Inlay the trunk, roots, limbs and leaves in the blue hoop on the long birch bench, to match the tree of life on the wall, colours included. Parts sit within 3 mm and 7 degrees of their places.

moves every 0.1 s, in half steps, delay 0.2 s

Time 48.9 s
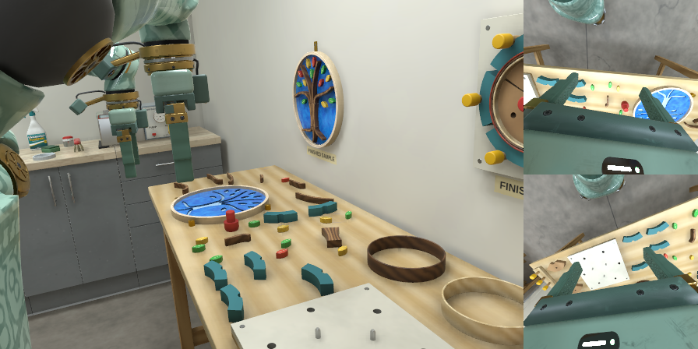C515 R468536382499600500477500597110e464491311 L424552457499600500478499597110e354485468

hold
Le501516516
L499500498e502540539
Le505558554
L498500501e509564557
Le515564550
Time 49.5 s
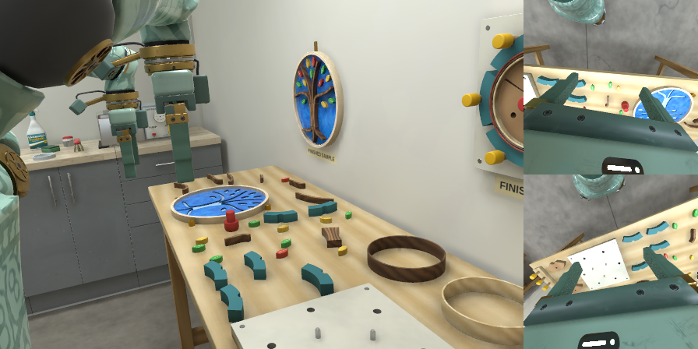C515 R468536383499600500477500597110e464492311 L424552457499600501478499597110e355492474

R499498498 Le519562545
Le513544530
hold
hold
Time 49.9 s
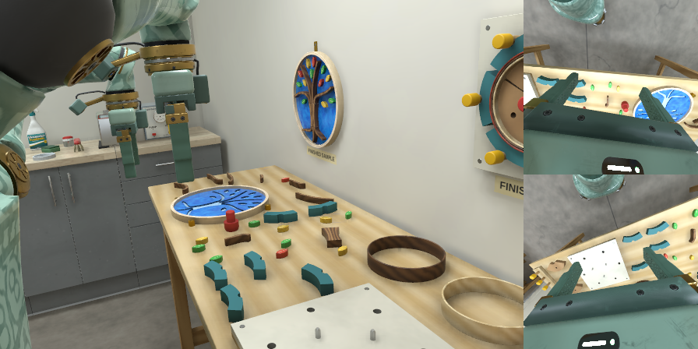C515 R468536383499600500477500597110e464492311 L424552457499600501478499598110e358504483

hold
hold
Re517522503
Re529540507
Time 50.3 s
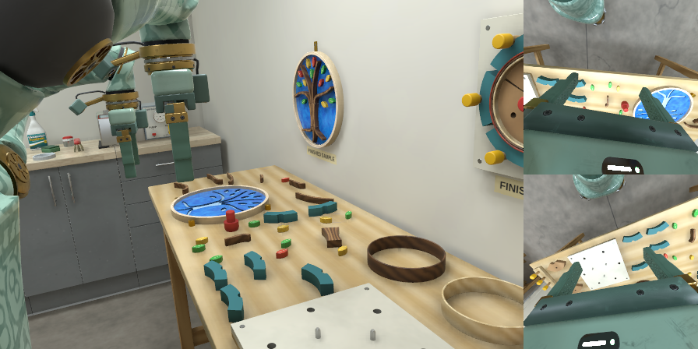C515 R468536382499600500477500597110e464492311 L424552457499600501478499598110e358505483

Re531546510
Re526542509
Re518534509
hold
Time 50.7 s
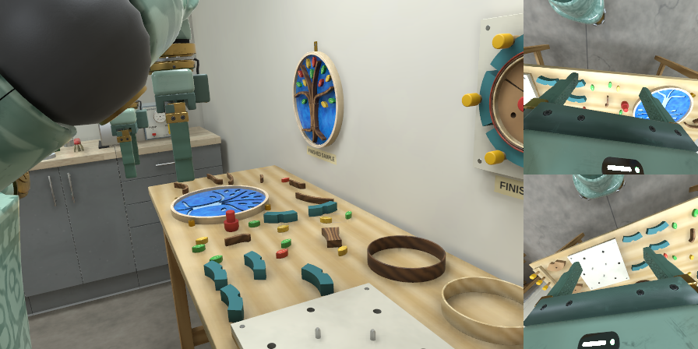C515 R468536382499600500477500597110e469500313 L424552457499600501478499598110e358504484

hold
hold
hold
R497496499 L497496499e496488493
R496484498e483464492 L497484499e482440469
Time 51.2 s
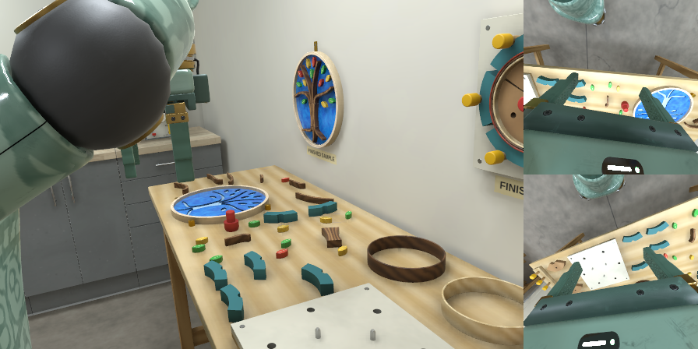C515 R468536383499600500477500597110e470502314 L424552457499600501478499598110e358504483

R496466498e468430488 L496466498e475394445
R495450496502500499500e462418490 L495450496501500497500e478378435
R496446498e464424493 L498446497e487388441
R501450502e469432497 L501450502e495404453
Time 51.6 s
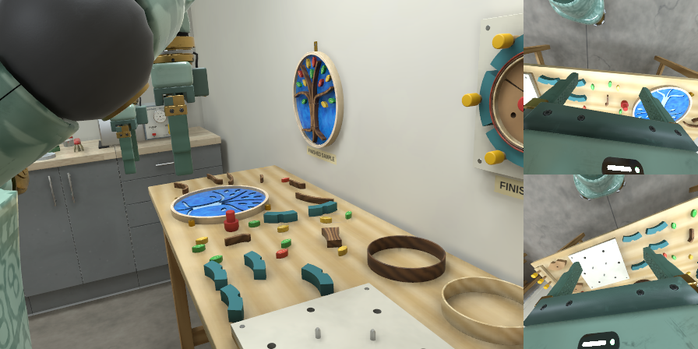C515 R468531382499600499477500597110e465491312 L424547457499600501478499597110e354487474

R504460502e476442500 L504458502e502418467
R503476501e486458500 L503474501500500500500e507438478
R502492499e493478500 Le507464486
hold
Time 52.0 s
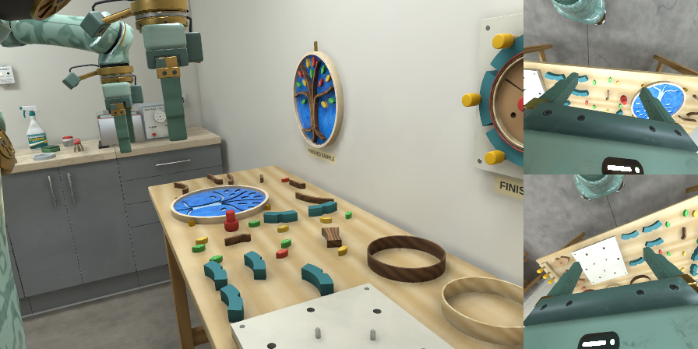C515 R468522382500600500477500597110e460478312 L424538457500600500478500597110e354469466

hold
R500496500500500500500 L500498500500500500500
hold
R502502499500504500460 L503500501500502500469
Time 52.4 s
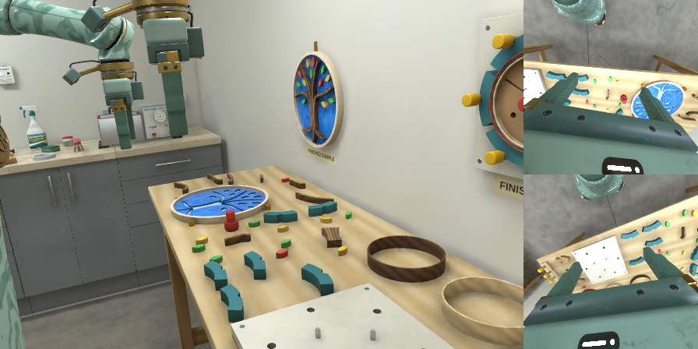C515 R468522382499600500477500597110e460478312 L424537457499600500478500597110e354468465

R511512495500512500460 L514508503500508500500e514520524
R528528491500524500465 L531522506501518497500e529534543
R549546486500542500500 L554536509504530495500e552538549
R564564481500558500500 L575548512506542494500
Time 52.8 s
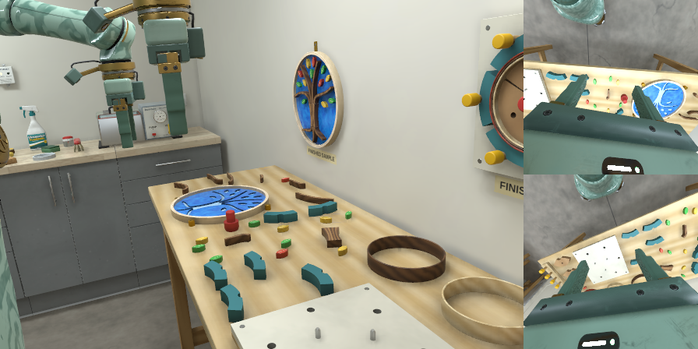C515 R470523382499600500483500599064e461479311 L426539457499600500482499598079e358471470

R576582477500570500500 L589562515506550494500
R580592475500574500500 L593570517507554493500
R583600476502576499500 L594576518507556493500
R580604475501576497500 L593580517509556492500
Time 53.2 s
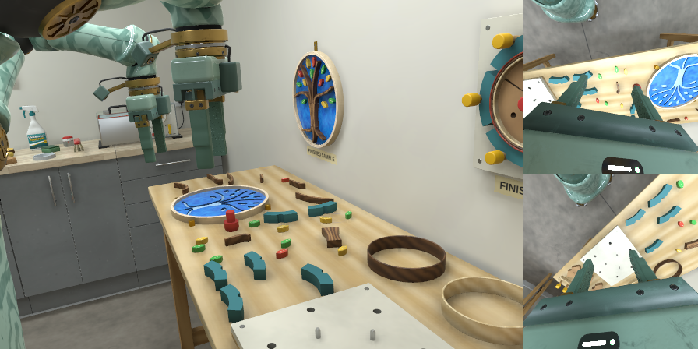C515 R483538378499600500526501597064e468489308 L442550460503600503513496599079e375479478

R581608474499576498500 L594582518509556492500
R581606474500576500500 L594580518512556492500
R583600476502576499500 L596576517512556492500
R580590475502572499500 L593570517513554494500
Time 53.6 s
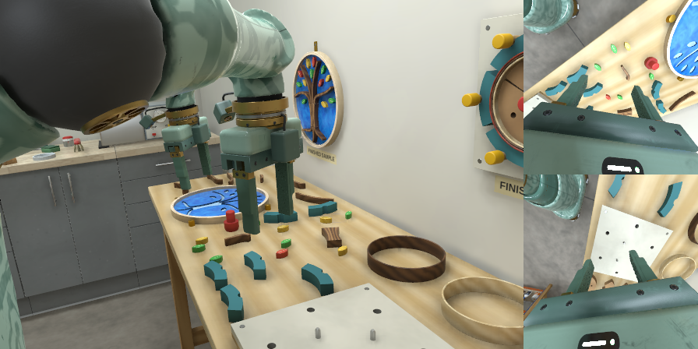C515 R500560373499600499572501569064e474504306 L462566464509599506551490586079e394488480

R574578477501568497500 L585560515511552495500
R563564482501560497500 L574548513511544495500
R544544487501542497500 L553532510507532496500
R526524492502524499500 L531518506505520497500
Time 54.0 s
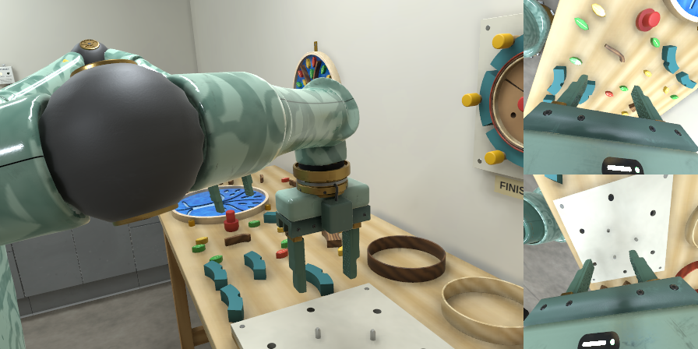C515 R516579367499600500597501525064e476516309 L480580467514599509578483560079e409497478

L513506501
R501500502
R498498501499500498500
hold
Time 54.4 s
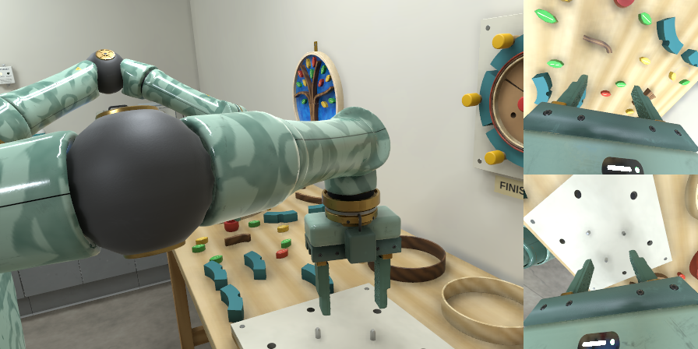C515 R521584366500600500600500509064e476519310 L486584468517598510585481549079e413500477

hold
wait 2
R499496498
L499496498
hold
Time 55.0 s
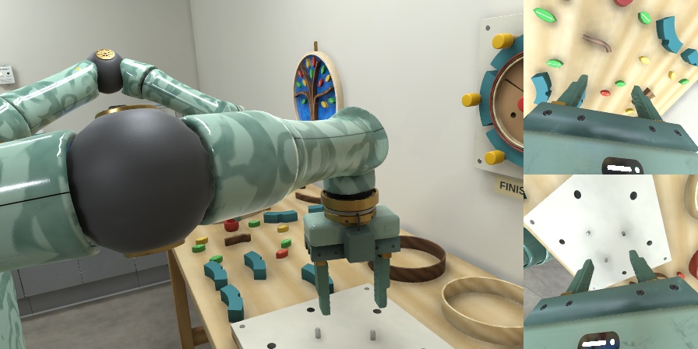C515 R521584366500600500600500509064e476519310 L486584468517598510585480549079e413500477

hold
hold
B500501500
B501506499
R498498501 L498500501 B504514498
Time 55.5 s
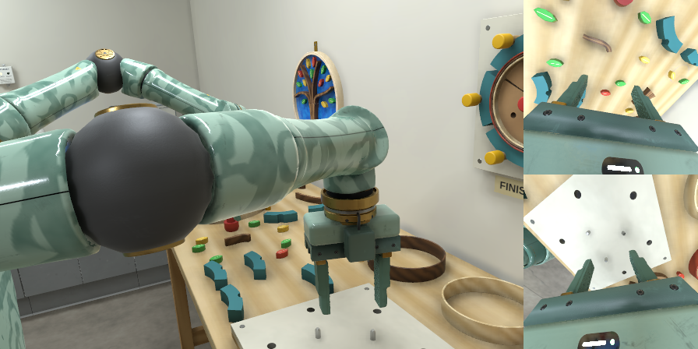C515 R521584366500600500600500509064e476518310 L486584467517598510585480549079e412499477

B506523497
B508531496
B510539495
B512547493
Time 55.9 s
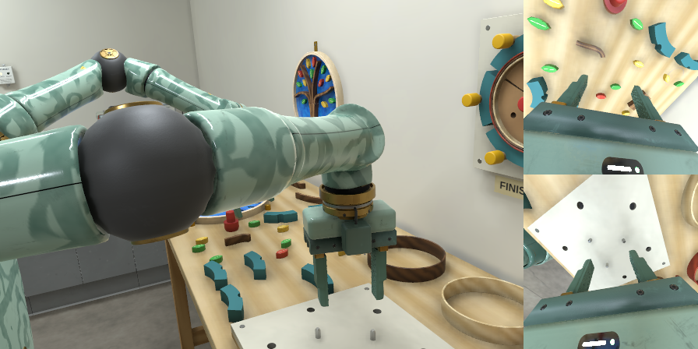C515 R521584374500600500600500508064e476518318 L487584475517598510585480549079e414499486

B513552492
B514558492
B516562492
B517567491
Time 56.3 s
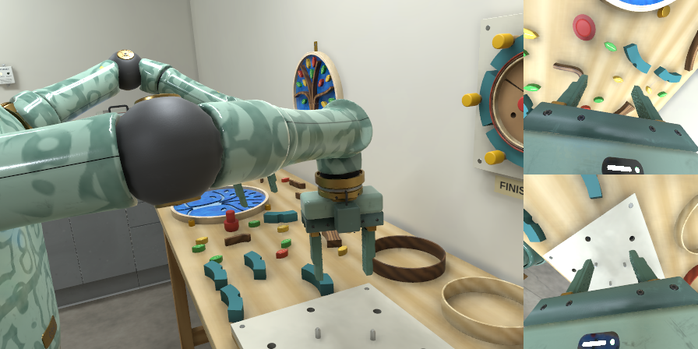C515 R522584392500600500600500506064e476518338 L490584495517598510586480547079e417499506

B518569491
B518571490
B518571490
B518570490
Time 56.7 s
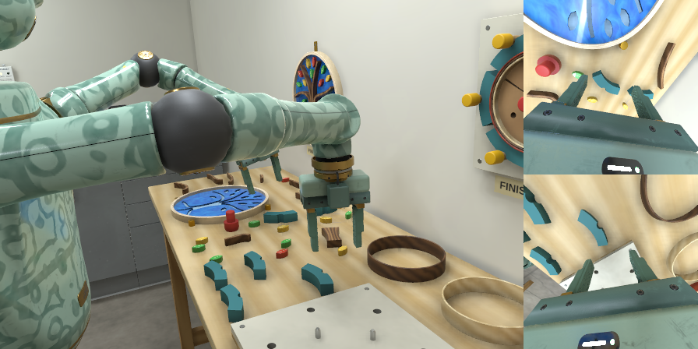C515 R524584418500600500600500504064e476518365 L495584521517598509587480545079e422499535

B518568491
B517566491
B516563491
B515558492
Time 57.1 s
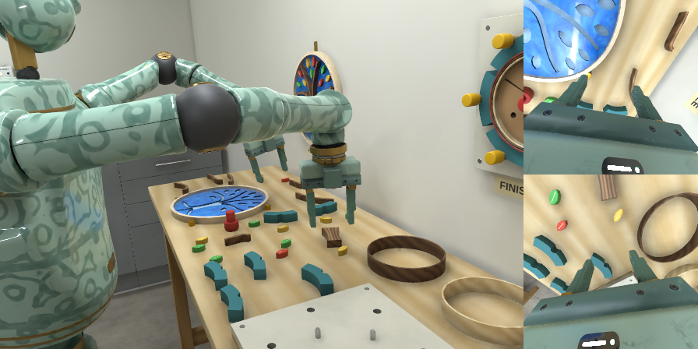C515 R527584443500600500600500501064e477518391 L501584547518598508589480542079e428499563

B513552493
B511545494
B509538495
B508530496
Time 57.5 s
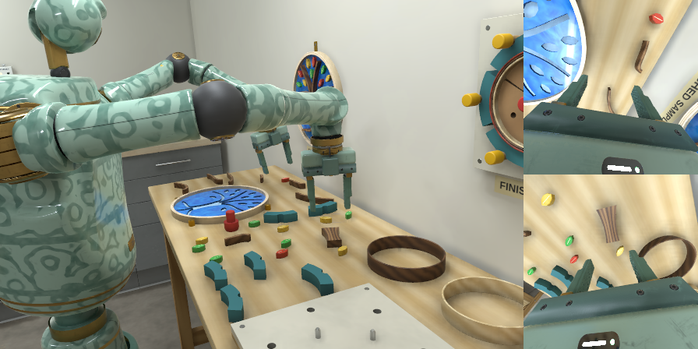C515 R529584463500600499600500499064e479518412 L505584567518598508589481540079e433499584

B506522497
B504514498
hold
hold
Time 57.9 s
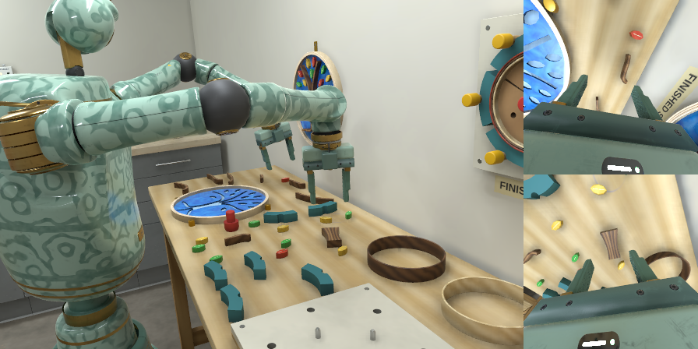C515 R531584472500600499600500498064e480518421 L508584576518598508590481539079e435499594

hold
hold
hold
hold
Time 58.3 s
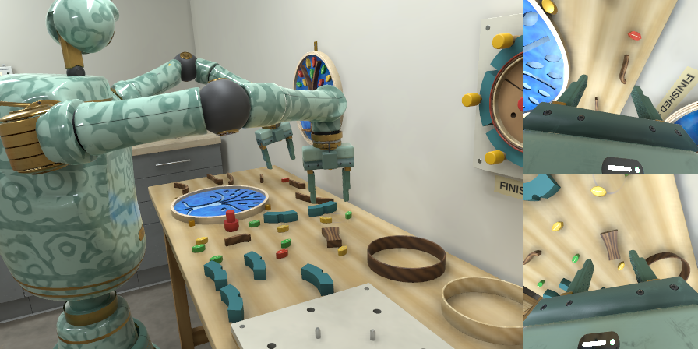C515 R531583471500600500600500498064e480518421 L508584576518598508590480539079e436499594

hold
R499502498 L500500500500500500488
R499514496 L506512506
R500528493 L516526513
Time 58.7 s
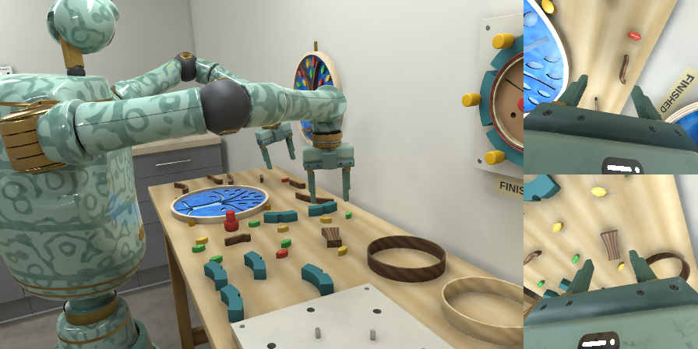C515 R531584471500600500600500498064e480519421 L508584576518598508590480539072e436499594

R500546486 L526544521500498500500
R502558482500502500500 L530554523
R500554483 L522552519
R499538488 L511538509
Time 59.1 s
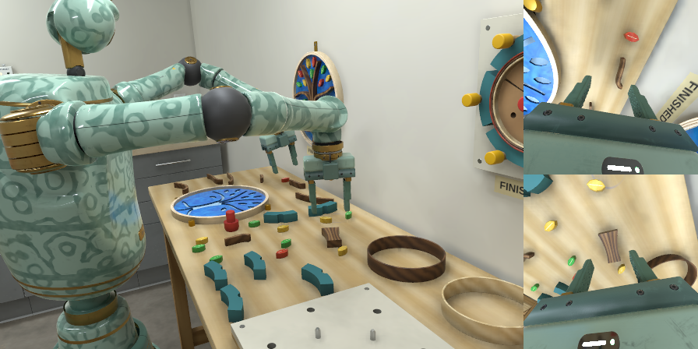C515 R531592469500600500600500497064e480523420 L513592580518598508590481540067e440505592

R498520494 L502520503502500499500
hold
R499500498
L500500500
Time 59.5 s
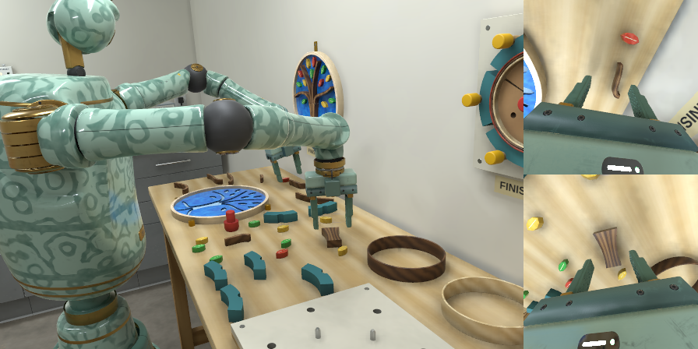C515 R531598467500600500600500497064e480527419 L514598581518598508590480540067e442509591

hold
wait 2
R500508500500500500482 L507500500500500500460
R499518498 L517504500500500500460
R499524498501500502500 L519512504500500500474
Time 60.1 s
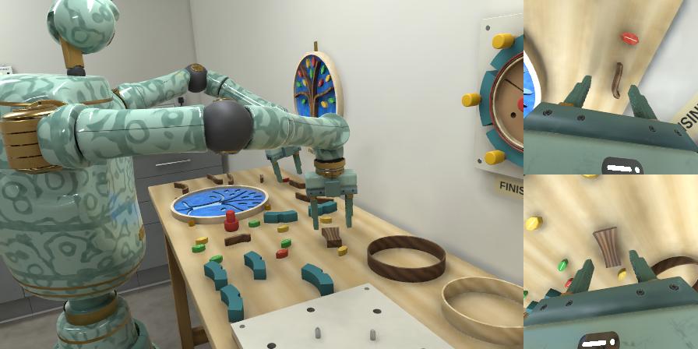C515 R531598467500600500600500497064e480527419 L514598581518598508590480540063e443509591

R499524498 L515518504
R498520501 L508524504
R498516501 L504524502e514510488
R499512498 L503520501e513502487
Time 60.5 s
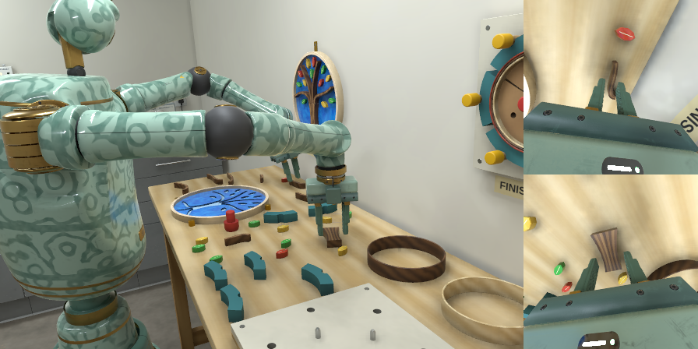C515 R531603467499600500600501497046e480530420 L518601582518598508590481540021e446513589

R501508497 L503512501e513498487
R499504498
hold
hold
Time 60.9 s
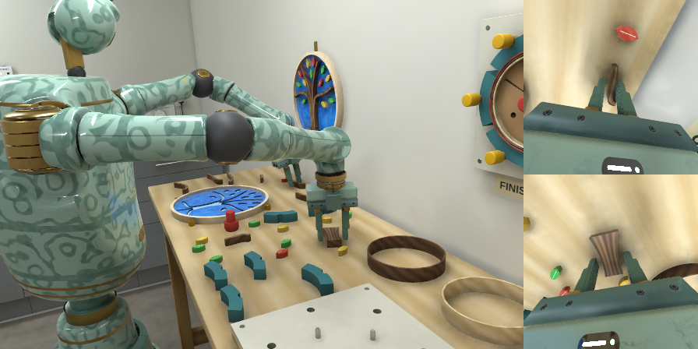C515 R531606467499600500600501497046e480531420 L519605582518598508590481540021e448513587

R500498500
hold
R500498500500500500460 L500500500500500500479
R498498501500500500460
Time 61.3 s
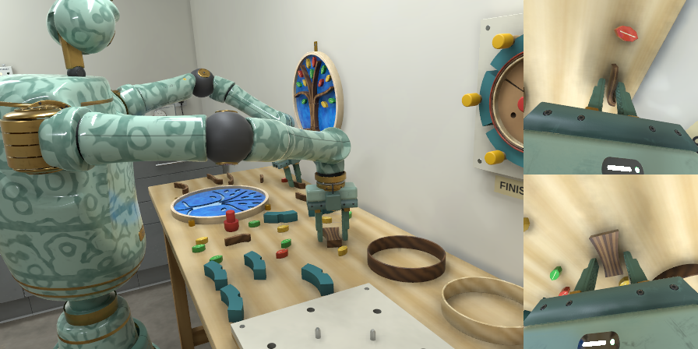C515 R531606467499600500600501497046e480531420 L519605582518598508590480540021e448513587

R498500501500500500468
hold
R499494498 L497494499
R499468498 L489468495
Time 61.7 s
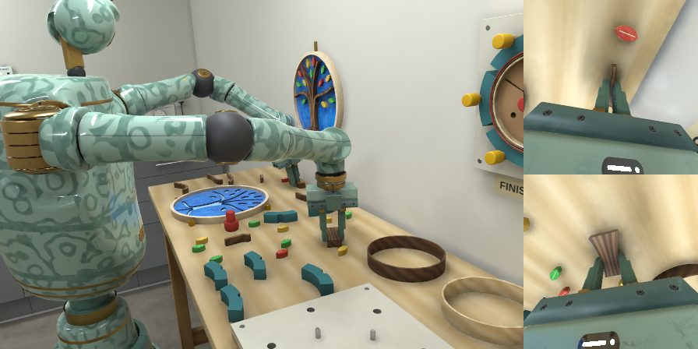C515 R531606467499600500600501497028e480532420 L519605582518598508590480540008e448513587

R497436499 L484436491500502500500
R482414505500508500500 L485414488
R466412513500520500500 L484414484499504503500
R436426526500538500500 L473430470497508507500
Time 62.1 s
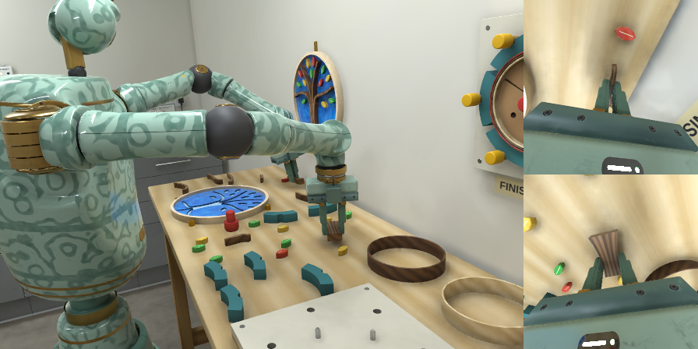C515 R531597467500600500600500496028e480525417 L517596581518598508590480539008e444506588

R408448538500554500500 L455452455497512509500
R387472547500566500500 L439476445498512511500
R378490551501574502500 L430490439498514511500e476482514
R374500553501576502500 L428498435498514511500e480494516
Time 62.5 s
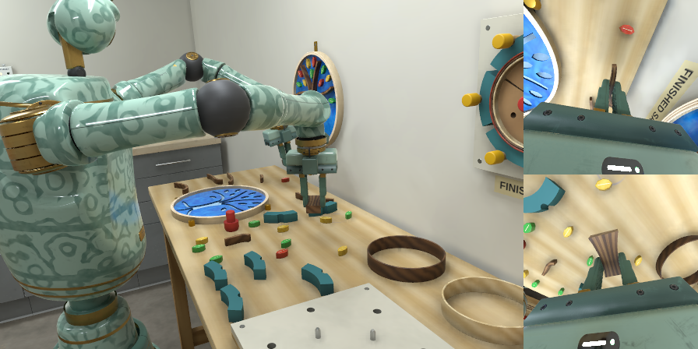C515 R516584474501600500594499466028e479517412 L510584574514599506593484534008e439497590

R373502554501576502500 L428500435497516509500e482488510
R373502554499576503500 L428500435495516511500e485482503
R374500553501576502500 L428500435496514512500e492484498
R379500550501572502500e501532548 L431500438495514511500
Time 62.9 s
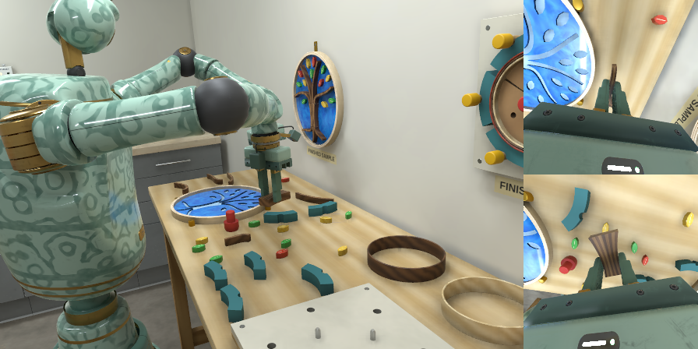C515 R490583485501600500563499423028e480518415 L495583562508600504597491524008e435494592

R392500544501564502500 L439500445497514509500e496494501
R421500534501548502500 L453500459497510507500e499506503
R451500521501530502500 L470500474498506504500e497512509
R478500510501514502500 L487500487497502502500
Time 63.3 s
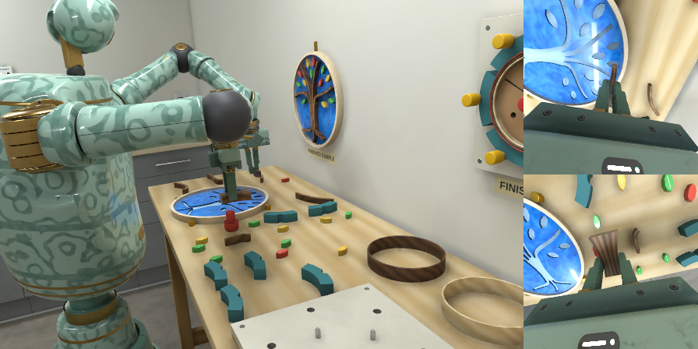C515 R467583495500600500520500402028e480524425 L481583550501600501599499515008e434493592

hold
hold
hold
hold
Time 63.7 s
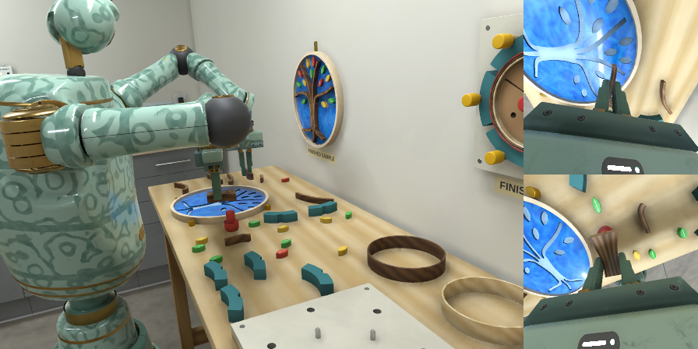C515 R463583497500600500511500401028e479525426 L479583548500600500599500513008e434494593

hold
R499500498
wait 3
B500503504
B498511514
B496522529
L496500505 B494533543
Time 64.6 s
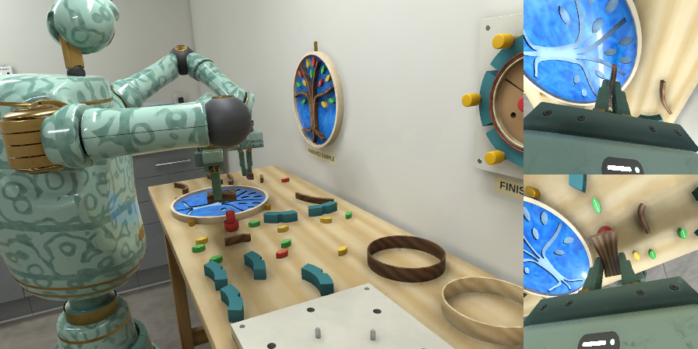C515 R463584497500600500512500401028e480525429 L478583549500600500599500514008e431494595

B493540553
B492542556
B492541553
B493535545
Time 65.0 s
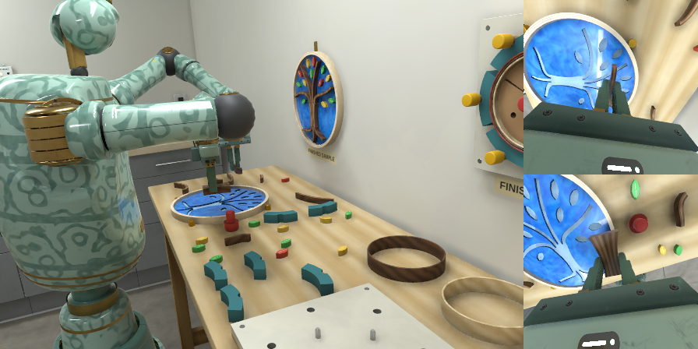C515 R455584522500600500524500403028e480525459 L464583575500600500596500527008e409494616

B495526533
B498514519
hold
hold
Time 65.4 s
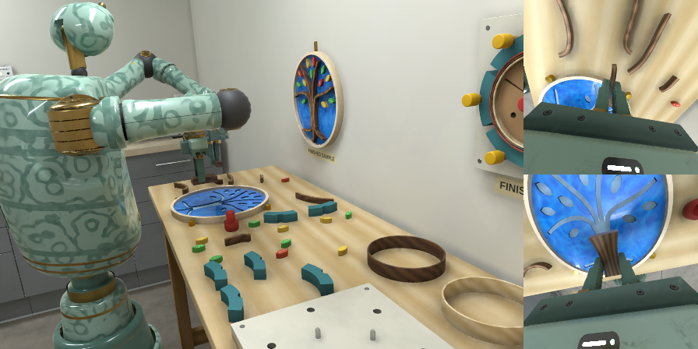C515 R444584544500600500536500407028e478525481 L446583598500600499593500538008e391494630

hold
hold
L498500504500500500500
hold
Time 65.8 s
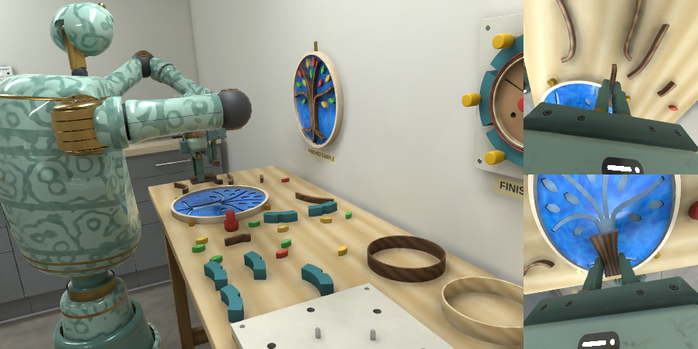C515 R444584544500600500536500407028e478525480 L447583597500600500592500538008e391494630

L501498497
hold
hold
R500502500
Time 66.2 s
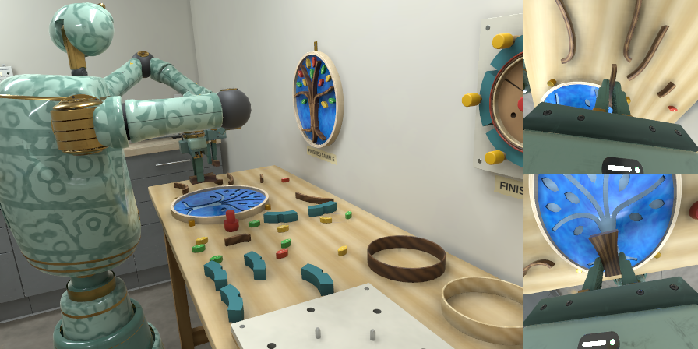C515 R444584544500600500536500407028e478525480 L447583598499600500592500538008e391494630

R499512498
R499526498
R501544497
R501554497
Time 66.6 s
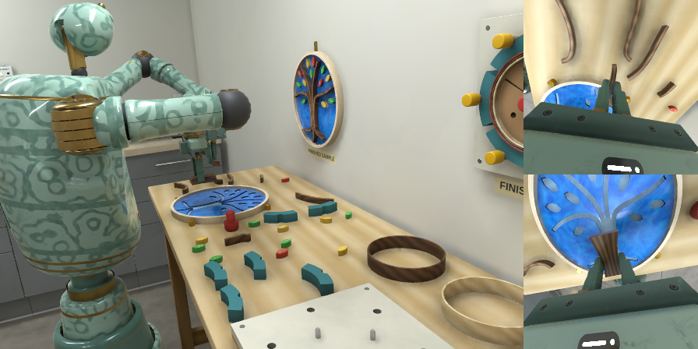C515 R444585544500600500536500407028e478527480 L447583598500600500592500538008e391494630

R501550497
R502534499500500500500
R500518500
R499506498
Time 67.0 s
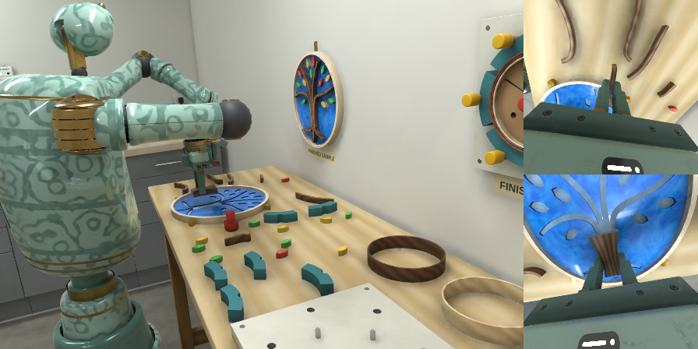C515 R444596543499600500536500407028e478533480 L447583598500600500592500538008e391494630

hold
R499500498
hold
hold
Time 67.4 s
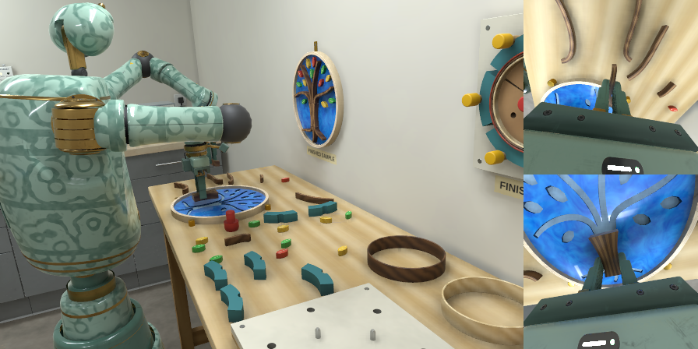C515 R444597543499600500536500407028e478533480 L447583598500600500592500538008e391494630

hold
R498514501
R499530503
R499530503
R500520500
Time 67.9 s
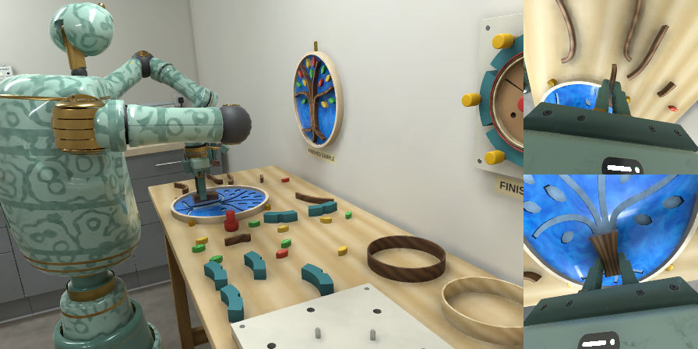C515 R444600544499600500536500407028e477535480 L447583598500600500592500538008e391494630

R499514498
R499512498
R500508500
hold
